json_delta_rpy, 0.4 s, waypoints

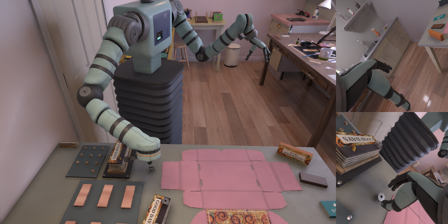R 217 -467 869, 0 1 -100, -36 93 1, 35, tips 12 16 104, 20 63 105, 5 63 105. L 526 184 1115, 0 0 -100, -100 0 0, 81, tips 13 10 103, 18 -89 104, 3 -90 105. Base. Camera 526 -971 1519, -34 75 -57, 92 40 -3

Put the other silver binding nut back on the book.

{"right": {"position": {"x": -0.6, "y": -0.8, "z": -29.5}, "rotation": {"roll": -0.5, "pitch": -0.3, "yaw": -0.7}, "grip": 0.44, "thumb": {"thumb_x": 0.1, "thumb_y": -0.2, "thumb_z": 0.0}, "index": {"index_x": 0.0, "index_y": 0.1, "index_z": 0.0}, "middle": {"middle_x": 0.0, "middle_y": 0.1, "middle_z": 0.0}}, "left": {"position": {"x": -0.3, "y": -0.1, "z": 0.2}}, "base": {"forward": 0.1, "left": 0.1, "turn_left": 0.0}}
